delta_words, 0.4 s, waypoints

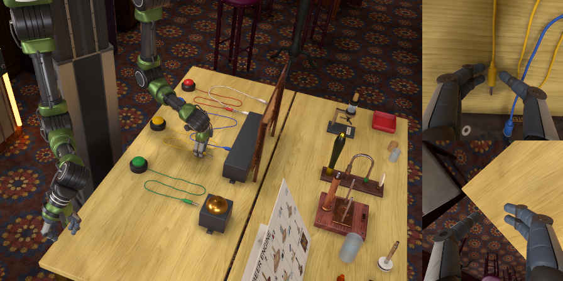R -401 1155 841, 0 100 0, 78 0 63, 40, tips 0 -29 145, 12 28 147, -12 28 147. L 44 1260 1379, 0 100 0, 37 0 93, 24, tips 0 20 145, 12 -21 146, -12 -21 147. Base. Camera 1277, 4 65 76, 100 -7 0

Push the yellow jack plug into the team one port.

R right 0 open 1t500500500i500500500m500500500 L down 3 close 24t500482492i500515495m500515495 B500500500
